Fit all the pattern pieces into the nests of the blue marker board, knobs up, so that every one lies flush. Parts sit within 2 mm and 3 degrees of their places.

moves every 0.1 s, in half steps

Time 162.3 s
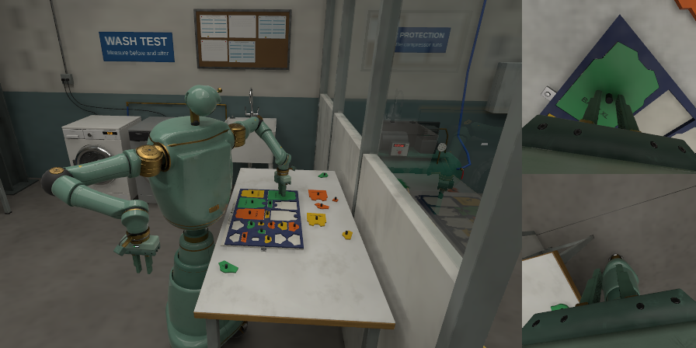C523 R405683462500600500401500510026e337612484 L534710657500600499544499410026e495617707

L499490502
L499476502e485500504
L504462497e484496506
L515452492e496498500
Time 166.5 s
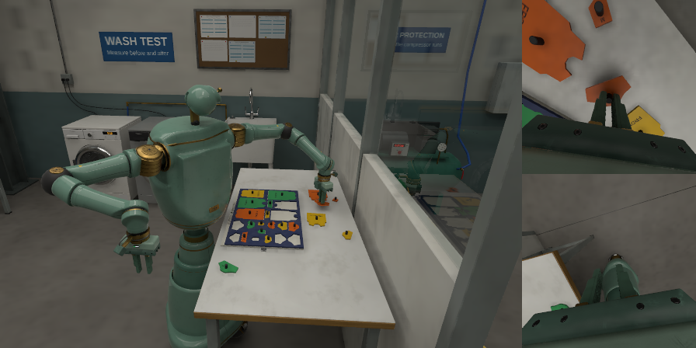C523 R405683462500600500401500510026e337612484 L584703626500600499539499408011e536619674

L459452447500452500500
L445464425500436500500
L434482410499424502500e518486471
L428496405499416502500e525488459
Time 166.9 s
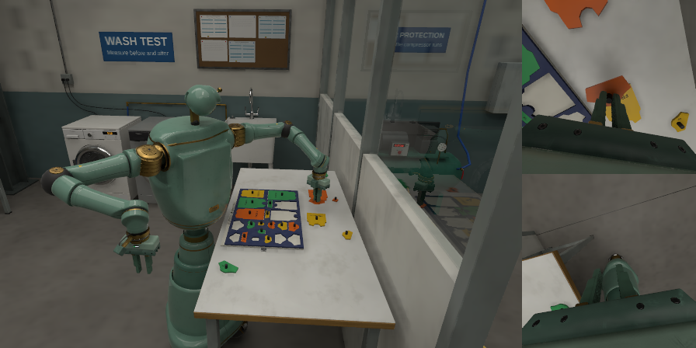C523 R405683462500600500401500510026e337612484 L573696612500600499574499433011e537616672

L427500403499414502500
L426500404499414502500
L425500402499414502500
L427500403499414502500
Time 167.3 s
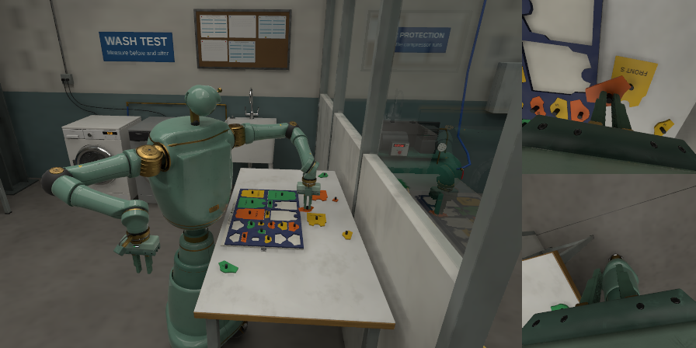C523 R405683462500600500401500510026e337612484 L560696595501600499598499483011e543615659

L425500402499412502500
L426498404499412502500e521482401
L426498404499414502500
L426502404500420500500
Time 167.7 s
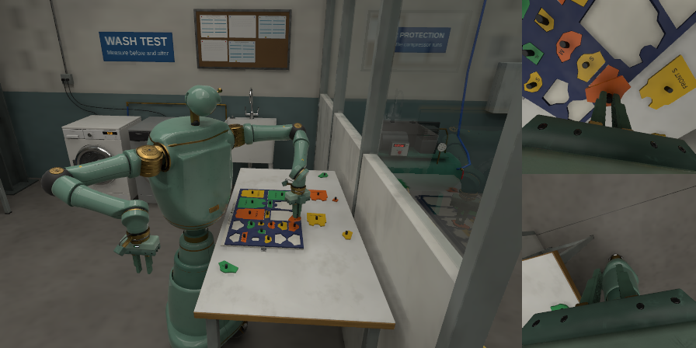C523 R405683462500600500401500510026e337612484 L542696572500600500586500551011e547612638

L428508405500434500500
L432518411499452502500
L442528427499472502500
L458534449497488501500
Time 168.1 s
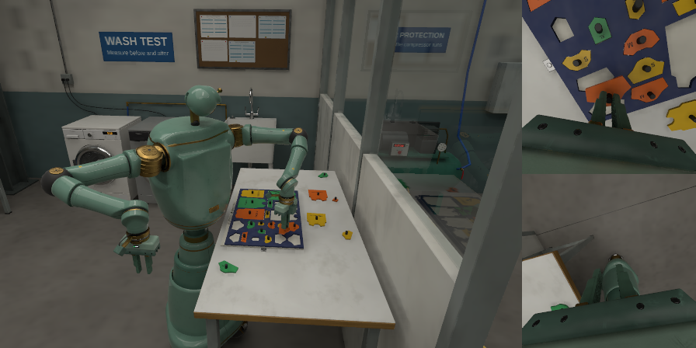C523 R405683462500600500401500510026e337612484 L529699555500600501563499578011e546613616

L480532473
L492526489
L499516497
L500508500500500500500
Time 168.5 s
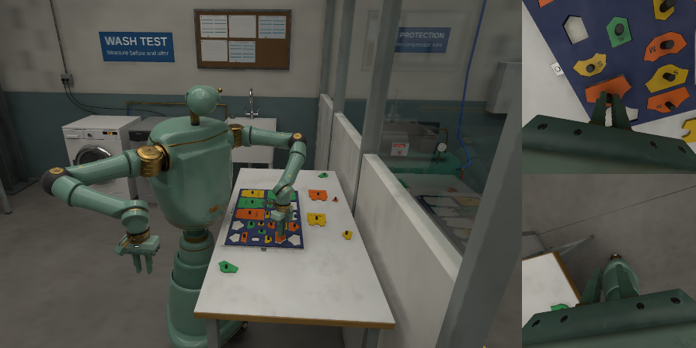C523 R405683462500600500401500510026e337612484 L524706550500600500561500579011e545617611

L501504503
L501502503
hold
L500500500
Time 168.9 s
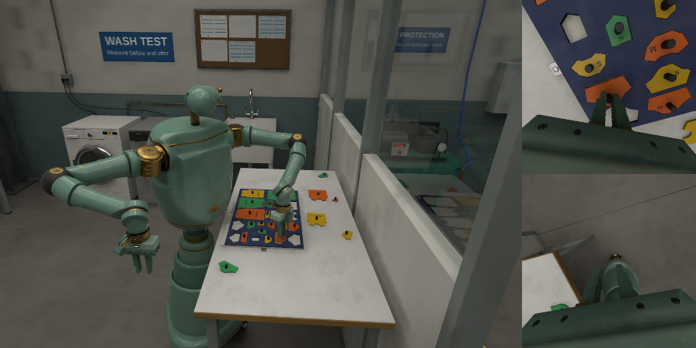C523 R405683462500600500401500510026e337612484 L524706550500600500561500579011e545617611

hold
hold
hold
hold
hold
L499498502
hold
L499500502
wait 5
L499500502
L499506502
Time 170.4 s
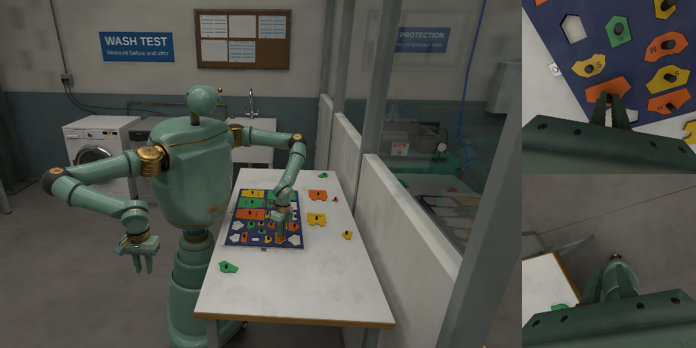C523 R405683462500600500401500510026e337612484 L524707550500600500561500579011e545617611

L500510500
L500510500
hold
L499502502498500499500
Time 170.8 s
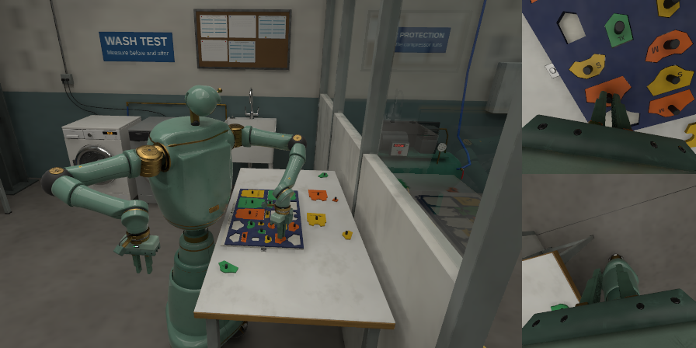C523 R405683462500600500401500510026e337612484 L524708550500600500561500579011e545619611

hold
hold
L500500500500500500515
hold
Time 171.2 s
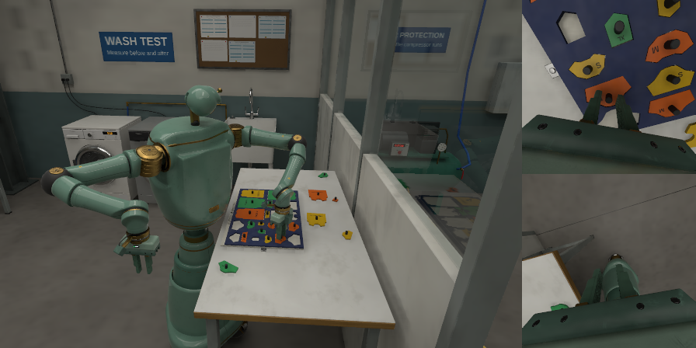C523 R405683462500600500401500510026e337612484 L524708550500600500561500579026e545619611

hold
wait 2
L500488500
L500476500
L500458500
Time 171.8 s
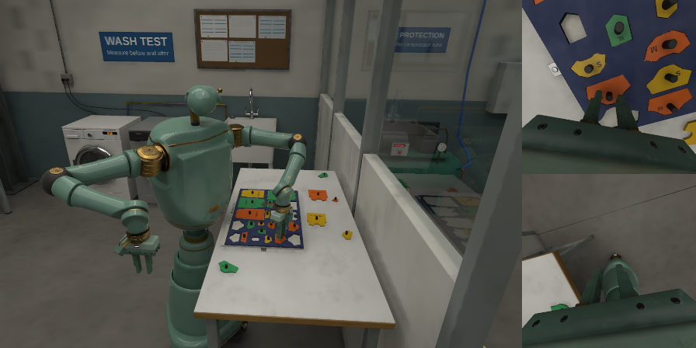C523 R405683462500600500401500510026e337612484 L524706550500600499561500579026e545617612

L499444502
L499438502
L500440500
L500452500
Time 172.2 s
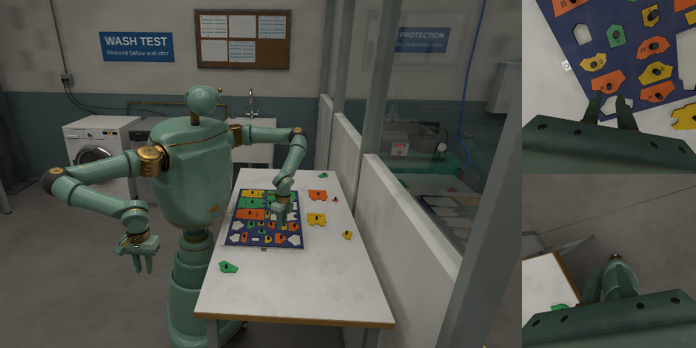C523 R405683462500600500401500510026e337612484 L524694550500600499561500579026e545609614

L500466500
L500484500
hold
hold
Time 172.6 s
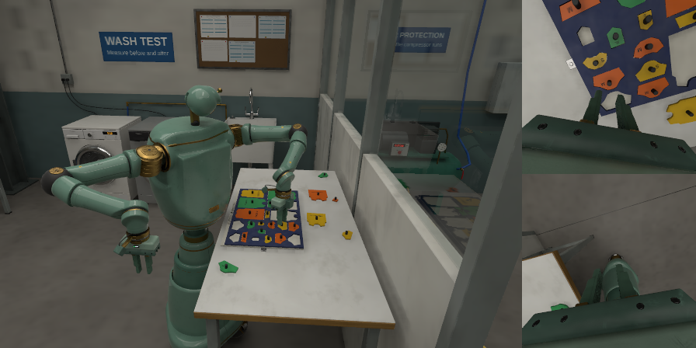C523 R405683462500600500401500510026e337612484 L524690550500600500561500579026e545607615

B500500498
B498502490
B495505475
B491508459
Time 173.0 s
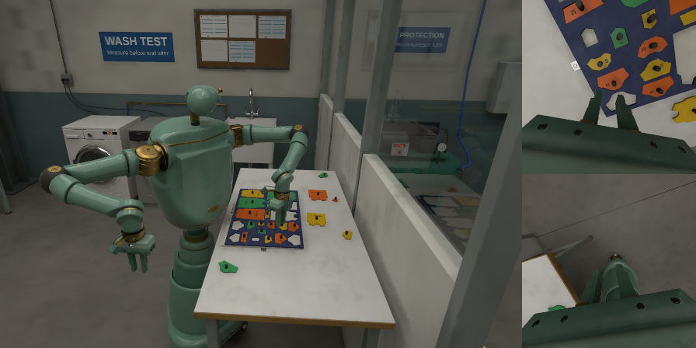C523 R398684465500600500401500515026e333612488 L522690547500600500565500576026e546607612

B489509446
B487511436
B487512432
B487512435
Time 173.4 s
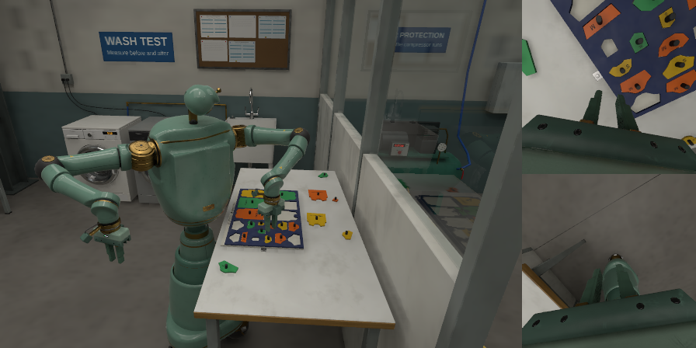C523 R373683478500600500406500533026e315612512 L510690536500600500578500563026e546607596

B489510443
B491508455
B494505472
hold
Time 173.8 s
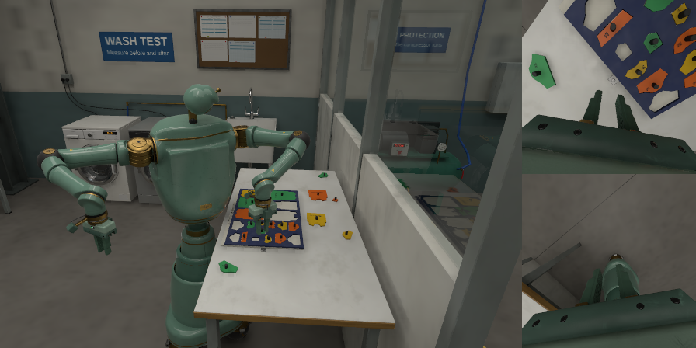C523 R360683489500600500410500544026e304612532 L502690531500600500584500554026e544607584

hold
hold
hold
hold
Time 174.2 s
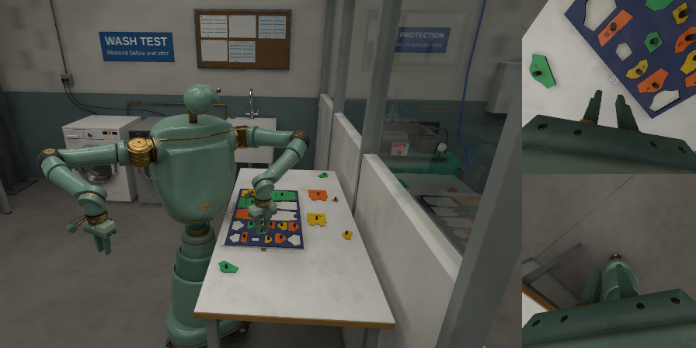C523 R360683489500600500410500544026e304612532 L502690530500600500584500554026e544607584

E496501
E476506
E446514
E419522
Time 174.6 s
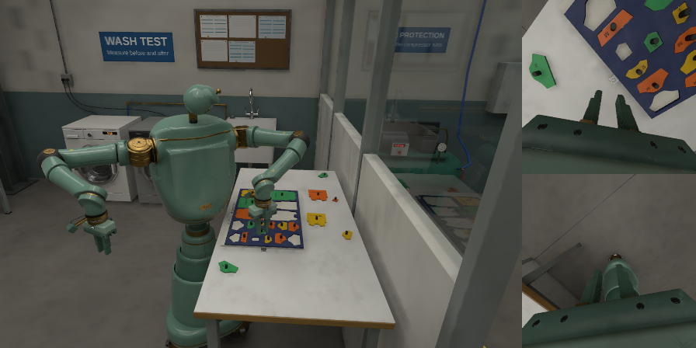C523 R360683489500600500410500543026e304612532 L502690531500600500584500554026e544607584

E409525
E422521
E450513
hold
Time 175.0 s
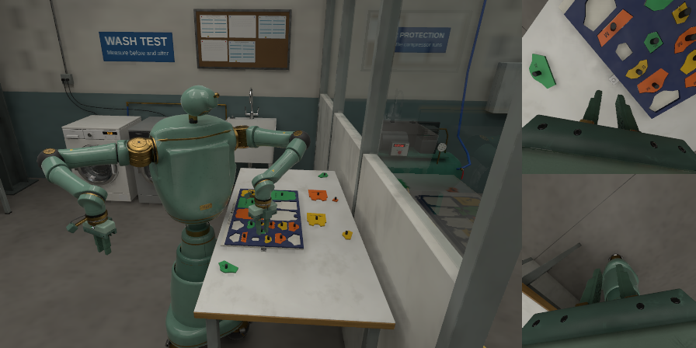C523 R360683489500600500410500543026e304612532 L502690531500600500584500554026e544607584

hold
hold
hold
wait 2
L492502495
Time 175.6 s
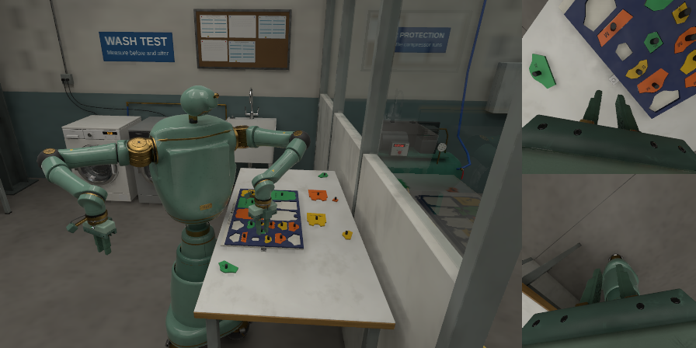C523 R360683489500600500410500543026e304612532 L502690530500600500584500554026e544607584

L479508484500498500500
L460516466500496500500
L442522451500494500500
L424526438500494500500
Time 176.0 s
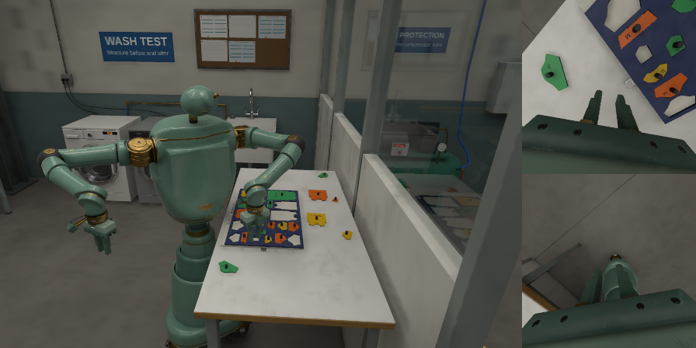C523 R360683489500600500410500543026e304612532 L495693524500600500583500556026e538609575

L415528431500492500500
L410518428500492500500
L412508428498492501500
L424508436498494501500
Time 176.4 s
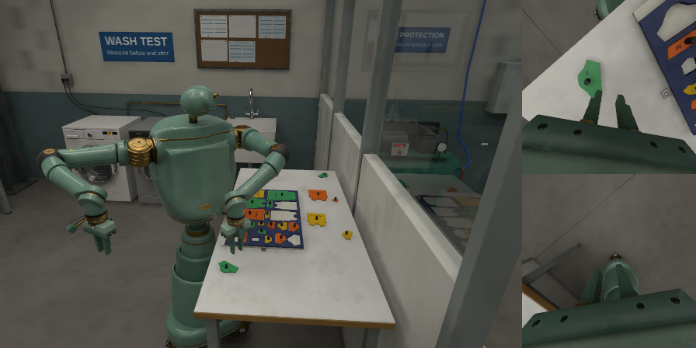C523 R360683489500600500410500543026e304612532 L474697507500600501579499561026e520614560

L439514450498494501500
L461520469
L482524485
L496520495
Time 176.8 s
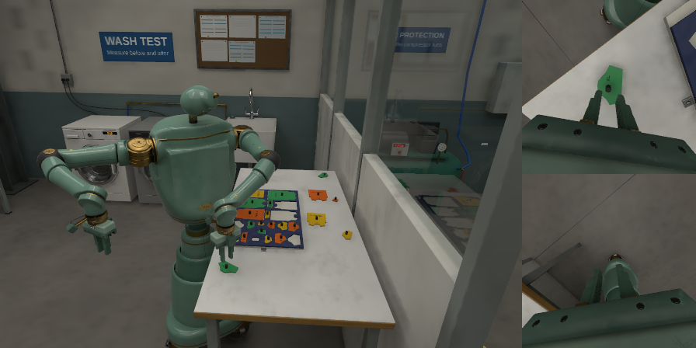C523 R360683489500600500410500543026e304612532 L467702502500600501578500563026e509619555

L499514498
L498508501
hold
hold
hold
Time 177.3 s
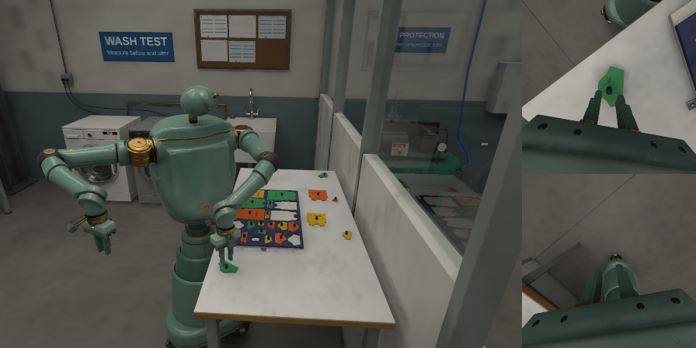C523 R360683489500600500410500543026e304612532 L467703502500600500578500563026e509621555

L501508502
L497518503
L497526503
L499528503
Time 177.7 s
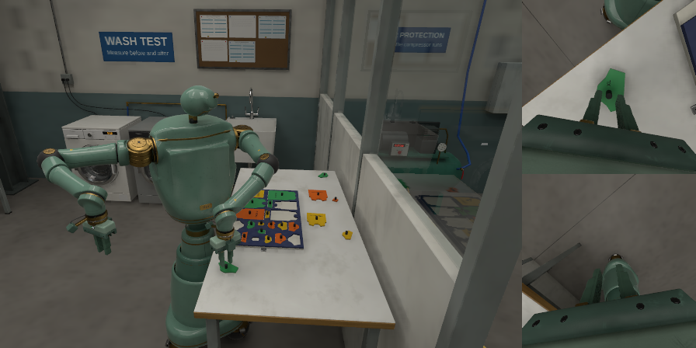C523 R360683489500600500410500543026e304612532 L467708502500600500578500563026e508623555

L501522502
L501516502
hold
L500502500
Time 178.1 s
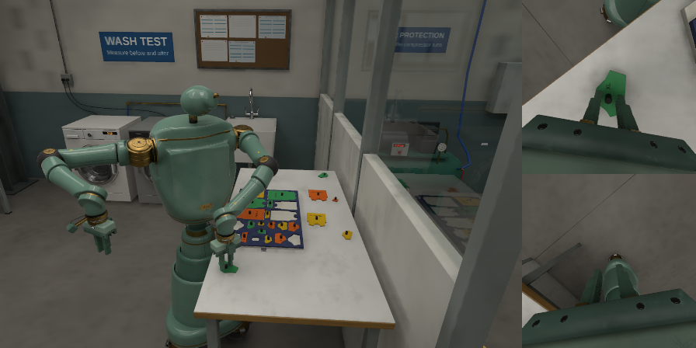C523 R360683489500600500410500543026e304612532 L467711502500600500578500563026e508626555

hold
hold
L498498501499500498474
hold
L501500502500500500500
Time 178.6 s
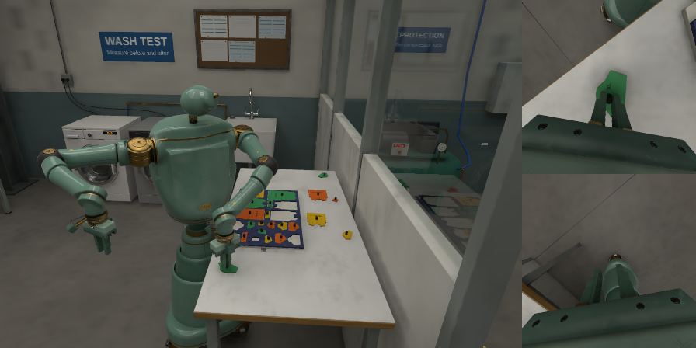C523 R360683489500600500410500543026e304612532 L466710502501600500578500563011e507626555

hold
L501496502
L500484500
L502470499
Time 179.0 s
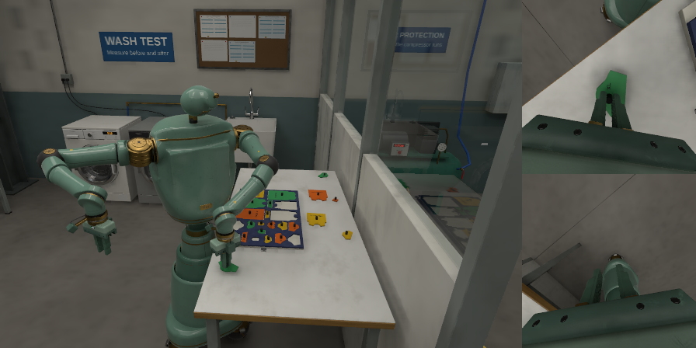C523 R360683488500600500410500543026e304612532 L467708502500600500578500563011e508625555

L509456507500504500500
L521446516500510500500
L542444529500520500500
L567450544502532499500
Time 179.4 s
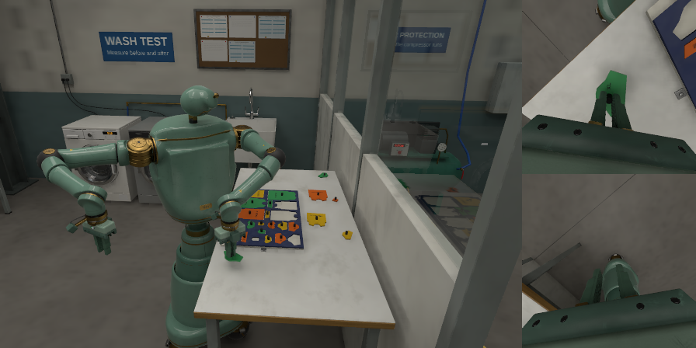C523 R360684488500600500410500543026e304612532 L473698506501600499584500554011e515617558

L584470557503540501500
L595490563502544499500e588488566
L601500568500546500500e587494575
L599500568502548499500
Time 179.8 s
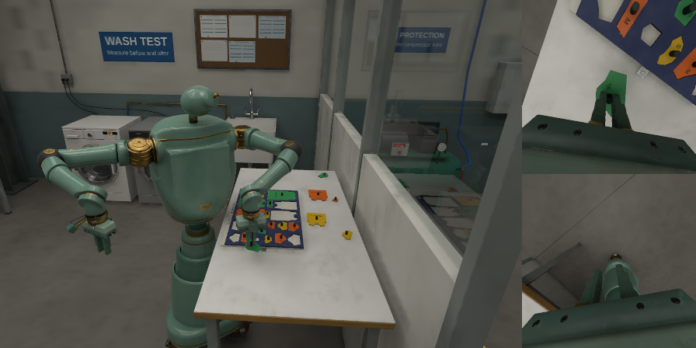C523 R360684489500600500410500543026e304612532 L493696519500600499597500525011e534614571

L599500568502548499500
L601500568502548499500
L602500570502546499500
L600500570501546497500
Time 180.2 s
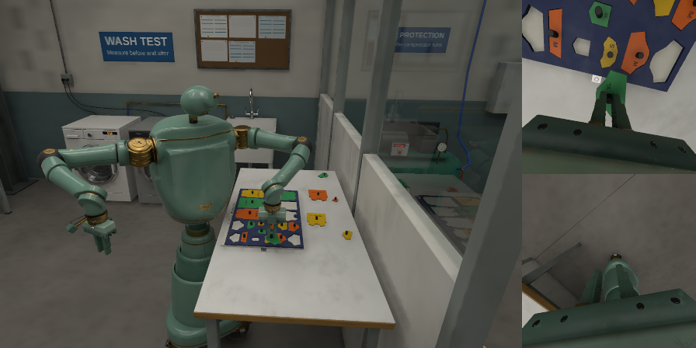C523 R360683489500600500410500543026e304612532 L515695533500600499600500490011e548615590

L599504568501540497500
L597510567502532499500
L585522559502520499500
L568532548502510499500
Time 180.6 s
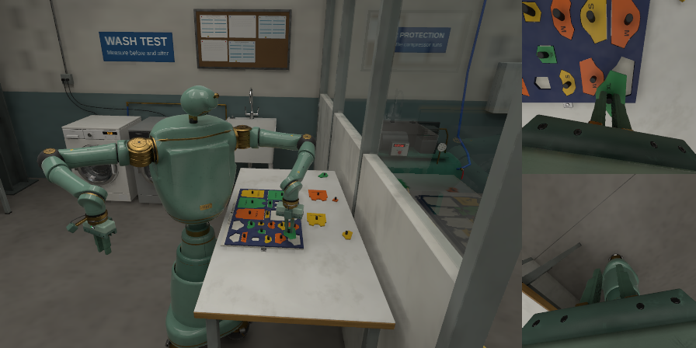C523 R360683489500600500410500543026e304612532 L534699546500600500595500470011e555618609

L542534529
L520528514
L508520505499500498500
L503512501
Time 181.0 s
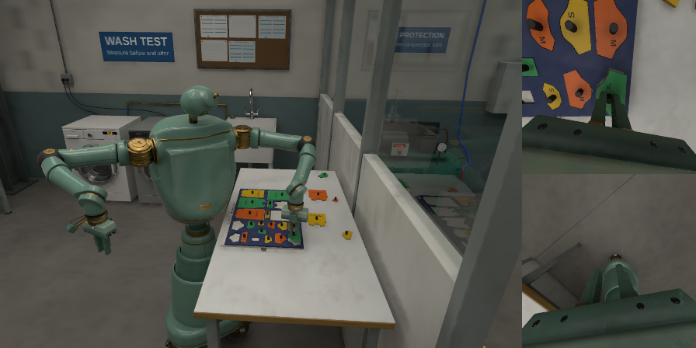C523 R360683489500600500410500543026e304612532 L538704548500600500595500469011e556621614

L500506500
L498504501
hold
hold
L500498500
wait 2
